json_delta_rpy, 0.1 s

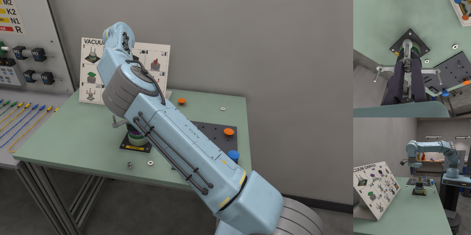R 651 -311 190, 0 0 -100, -24 -97 0, 13. Base. Camera 149 261 651, 35 -70 -62, -89 -46 2

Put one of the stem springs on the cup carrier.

{"arm": {"position": {"x": 0.4, "y": 0.5, "z": -0.1}, "grip": 0.09}}
